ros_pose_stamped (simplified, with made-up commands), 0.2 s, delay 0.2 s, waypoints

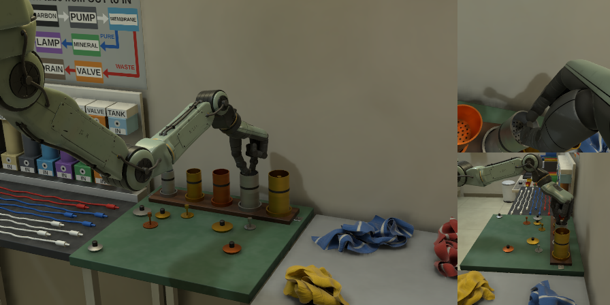R 848 52 141, 6 -3 -100, 98 -17 6, 3, tips 20 39 148, 22 69 150, 8 54 76, -13 52 68. Base. Camera -595 -1107 895, 71 61 -36, 64 -77 -4
pose: {position: {x: 0.8479, y: 0.0519, z: 0.1412}, orientation: {x: 0.764, y: 0.645, z: 0.011, w: 0.031}}
gripper: {position: 0.0034}
thumb: {thumb_x: 0.0195, thumb_y: 0.0390, thumb_z: 0.1483}
index: {index_x: 0.0220, index_y: 0.0688, index_z: 0.1503}
middle: {middle_x: 0.0082, middle_y: 0.0543, middle_z: 0.0757}
ring: {ring_x: -0.0133, ring_y: 0.0520, ring_z: 0.0676}
base: {forward: 0.0000, left: 0.0000, turn_left: 0.000}

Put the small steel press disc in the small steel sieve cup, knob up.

pose: {position: {x: 0.8325, y: 0.0391, z: 0.1612}, orientation: {x: 0.764, y: 0.645, z: 0.011, w: 0.031}}
gripper: {position: 0.0189}
thumb: {thumb_x: 0.0195, thumb_y: 0.0300, thumb_z: 0.1484}
index: {index_x: 0.0199, index_y: 0.0817, index_z: 0.1502}
middle: {middle_x: 0.0083, middle_y: 0.0524, middle_z: 0.0860}
ring: {ring_x: -0.0133, ring_y: 0.0505, ring_z: 0.0751}
base: {forward: -0.0003, left: 0.0000, turn_left: 0.000}
